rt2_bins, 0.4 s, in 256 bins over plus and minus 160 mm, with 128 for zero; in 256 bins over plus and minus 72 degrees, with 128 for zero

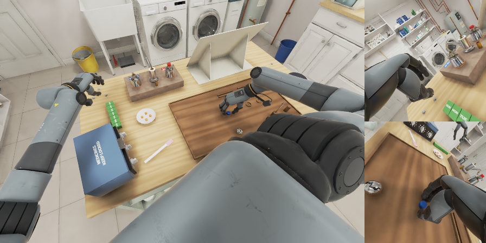R 299 -529 28, 1 0 -100, 66 75 1, 30, tips 17 23 124, 26 70 125, 6 70 125, -13 40 66. L 744 -78 148, 33 -33 -88, -62 63 -47, 32, tips 17 -23 124, 26 -71 125, 6 -71 124, -15 -71 121. Base. Head -40 57. Camera 103 -45 635, 42 -36 -83, -65 -76 0

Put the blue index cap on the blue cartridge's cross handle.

0 128 128 128 128 128 128 218 128 134 128 127 120 128 128 120 128 128 128 128 128 128 128 128 128 128 171 128 128 128 128 128 128 128 128 128 128 128 128 128 128 128 128 128
